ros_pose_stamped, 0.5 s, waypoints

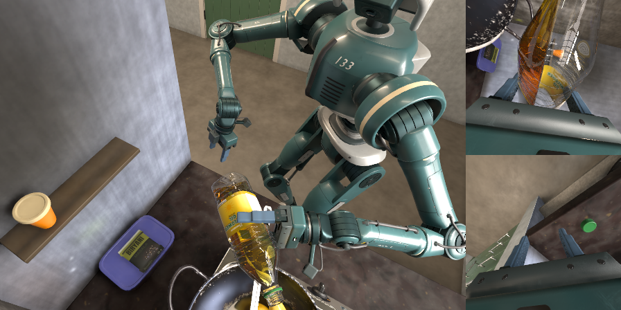R 420 -59 94, 18 0 -98, -34 94 -6, 60. L 453 338 334, 96 -27 -2, 1 -3 100, 81. Camera 544 565 896, -17 -59 -79, -97 26 2
right_pose: {position: {x: 0.4201, y: -0.0590, z: 0.0941}, orientation: {x: -0.177, y: 0.980, z: -0.016, w: 0.090}}
right_gripper: {position: 0.0603}
left_pose: {position: {x: 0.4533, y: 0.3384, z: 0.3341}, orientation: {x: 0.575, y: 0.423, z: 0.431, w: 0.552}}
left_gripper: {position: 0.0812}

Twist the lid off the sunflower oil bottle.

right_pose: {position: {x: 0.4164, y: -0.1805, z: 0.1342}, orientation: {x: -0.176, y: 0.968, z: -0.038, w: 0.172}}
left_pose: {position: {x: 0.4532, y: 0.3382, z: 0.3349}, orientation: {x: 0.574, y: 0.424, z: 0.431, w: 0.552}}
left_gripper: {position: 0.0735}
